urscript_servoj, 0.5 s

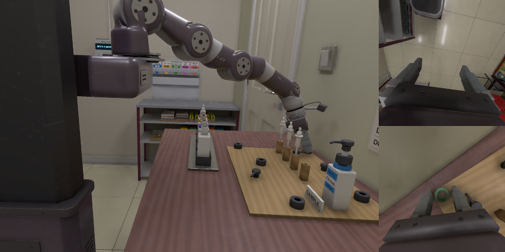R joints 63 111 -13 17 -25 52 -114, 272 -776 29, -19 -38 -91, -90 43 0, 48. L joints 9 23 14 103 0 40 -9, 442 245 273, 0 0 -100, 0 100 0, 94. Torso joints 844. Base. Camera -554 -312 310, 97 -2 -25, -1 -100 4
servoj([1.1042, 1.9373, -0.2284, 0.2936, -0.4391, 0.9113, -1.9958]) # right
rq_move(123) # right
servoj([0.1510, 0.3982, 0.2390, 1.8014, 0.0012, 0.7036, -0.1520]) # left
rq_move(0) # left
set_torso([0.844])
set_base([0.000, 0.000, 0.0000])

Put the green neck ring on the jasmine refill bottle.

servoj([1.1033, 1.9138, -0.2159, 0.3351, -0.4521, 0.8808, -1.9762]) # right
set_base([0.000, 0.000, 0.0001])
